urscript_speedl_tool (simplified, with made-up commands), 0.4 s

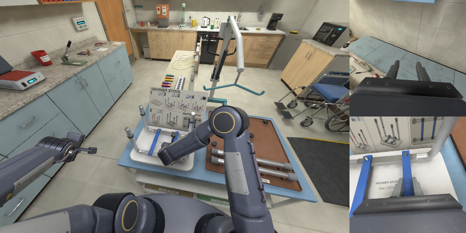R -3 667 406, 14 71 68, 98 0 -20, 24. L -456 508 304, -37 77 52, -23 47 -85, 45. Base. Camera 728, 0 71 70, 100 0 0

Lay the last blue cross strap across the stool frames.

right: speedl(in_tool([-0.010, 0.001, 0.009, 0.00, 0.00, 0.00]), a=5)
right: rq_move(254)
left: speedl(in_tool([0.000, 0.000, 0.000, 0.00, 0.00, 0.00]), a=5)
left: rq_move(150)
set_base([0.000, 0.000, 0.000])
